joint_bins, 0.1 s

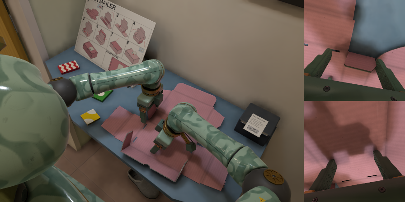R joints 79 17 -94 84 104 -73 -6, 477 12 17, -1 33 -94, -100 -2 0, 75. L joints 69 14 -63 65 98 -117 -5, 562 107 42, 0 -1 -100, 100 2 0, 86. Torso joints 368. Base. Camera 49 -194 761, 58 34 -74, 53 -85 3

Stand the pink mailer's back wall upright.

128 128 128 128 128 128 128 173 129 132 127 138 134 123 136 197 128 128 128 128
